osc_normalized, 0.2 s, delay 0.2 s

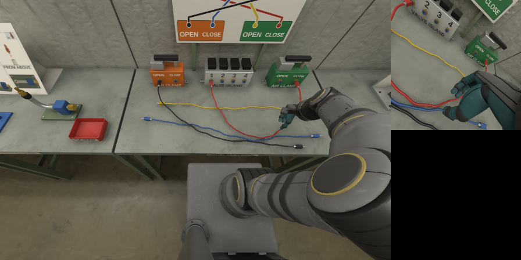R 310 -179 99, -20 10 -97, 93 -30 -22, 28, tips 13 19 104, 17 60 105, 4 60 105. Base. Head 0 62. Camera 3 158 618, 47 0 -88, 0 -100 0

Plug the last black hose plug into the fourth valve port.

[-0.108, -0.151, -0.078, -0.117, -0.094, 0.135, 0.29, 0.000, 0.000, 0.000, 0.000, 0.000, 0.000, 0.000, 0.000, 0.000, 0.000, 0.000, 0.000, 0.000, 0.000]
